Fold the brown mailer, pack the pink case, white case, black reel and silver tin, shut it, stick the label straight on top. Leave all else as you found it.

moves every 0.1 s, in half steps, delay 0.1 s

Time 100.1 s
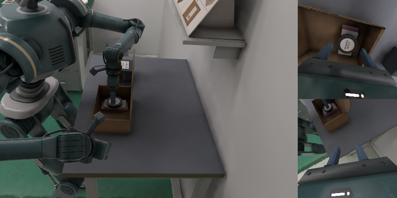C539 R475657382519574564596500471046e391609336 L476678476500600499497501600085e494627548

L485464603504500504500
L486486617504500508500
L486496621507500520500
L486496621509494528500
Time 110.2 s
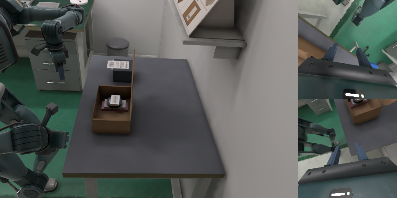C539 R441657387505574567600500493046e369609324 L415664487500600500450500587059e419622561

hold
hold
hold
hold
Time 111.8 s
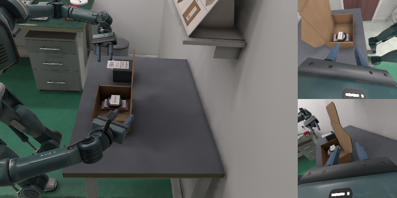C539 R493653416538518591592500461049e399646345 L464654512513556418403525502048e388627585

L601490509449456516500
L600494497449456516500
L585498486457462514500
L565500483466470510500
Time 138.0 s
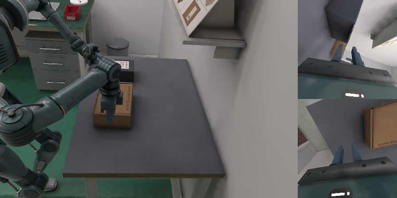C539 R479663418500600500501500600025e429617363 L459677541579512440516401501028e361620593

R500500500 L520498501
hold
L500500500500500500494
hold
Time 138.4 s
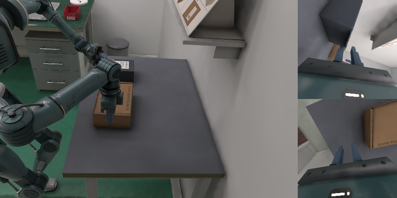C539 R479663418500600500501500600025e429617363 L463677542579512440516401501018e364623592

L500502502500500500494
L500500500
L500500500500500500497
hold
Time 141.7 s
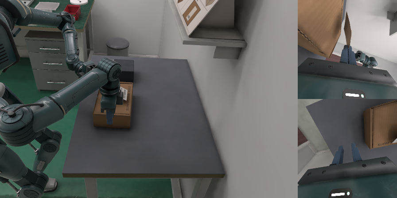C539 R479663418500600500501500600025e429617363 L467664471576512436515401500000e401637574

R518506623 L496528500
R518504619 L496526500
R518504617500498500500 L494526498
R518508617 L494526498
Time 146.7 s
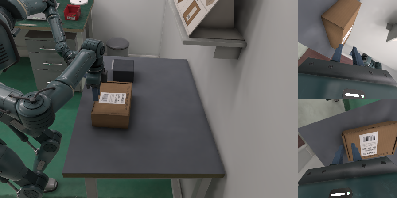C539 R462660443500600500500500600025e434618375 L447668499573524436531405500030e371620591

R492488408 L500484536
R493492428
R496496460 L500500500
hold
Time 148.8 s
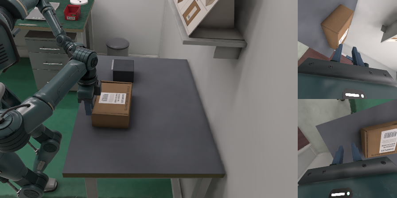C539 R460657422500600500500500600025e425617357 L446664508573524436531405500030e363614593

done
